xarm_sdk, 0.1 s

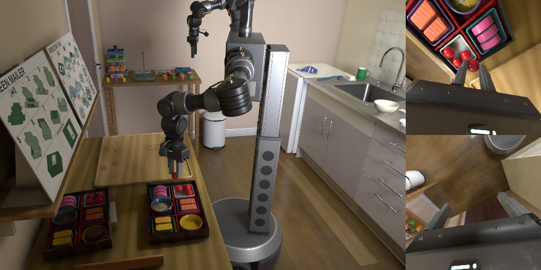R 364 -483 348, 0 0 -100, 0 100 0, 110. L 291 559 94, 0 0 -100, 86 -51 0, 28. Base. Camera 79 1567 753, 9 -90 -43, -99 -11 2
right.set_servo_cartesian([364.3, -482.6, 348.2, 179.9, 0.0, 180.0])
right.set_gripper_position(850)
left.set_servo_cartesian([290.7, 558.9, 94.3, 179.9, 0.0, 59.4])
left.set_gripper_position(213)
base.move(0.0, 0.0, 0.0)

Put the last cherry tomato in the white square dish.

right.set_servo_cartesian([364.6, -482.9, 348.1, 180.0, 0.0, 180.0])
left.set_servo_cartesian([270.0, 594.6, 92.4, 179.9, 0.0, 61.9])
left.set_gripper_position(203)
